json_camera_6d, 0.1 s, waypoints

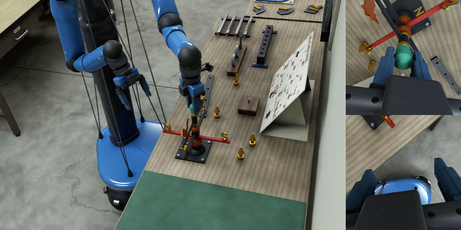R -139 -60 1613, 40 84 37, -72 54 -43, 94. L 77 -31 1496, 9 74 66, -50 -54 68, 29. Base. Camera 1214, -9 -74 -66
{"right": {"position": [-0.139, -0.060, 1.613], "rotation": [0.560, 0.098, -0.823, -0.724, 0.540, -0.429], "gripper": 0.094}, "left": {"position": [0.077, -0.031, 1.496], "rotation": [-0.860, 0.396, -0.322, -0.502, -0.540, 0.676], "gripper": 0.029}, "base": [0.000, 0.000, 0.000]}

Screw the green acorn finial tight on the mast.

{"right": {"position": [-0.139, -0.061, 1.613], "rotation": [0.560, 0.097, -0.823, -0.724, 0.540, -0.429], "gripper": 0.094}, "left": {"position": [0.077, -0.031, 1.497], "rotation": [-0.995, 0.079, 0.053, -0.013, -0.664, 0.748], "gripper": 0.000}, "base": [0.000, 0.000, 0.000]}
